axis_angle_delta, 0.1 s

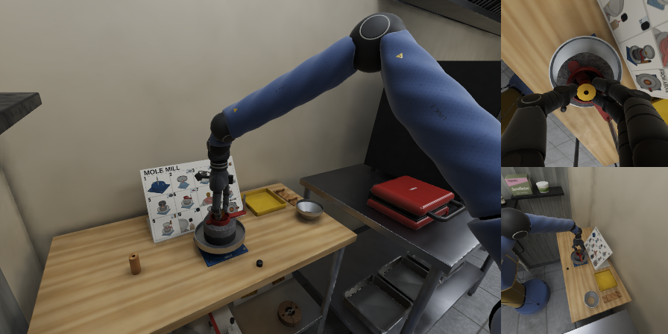R 829 -12 166, 0 -1 -100, 81 -58 0, 23, tips 0 -23 176, 15 22 177, -15 23 178. Base. Camera 146 287 666, 78 -49 -39, -51 -86 5

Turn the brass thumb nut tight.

position: 0.1 0.0 0.1; rotation: 0.00 0.00 -1.00 21.9; gripper: 0.8; thumb: 0.0 1.6 -0.6; index: 0.0 -1.3 -0.4; middle: 0.0 -1.4 -0.4
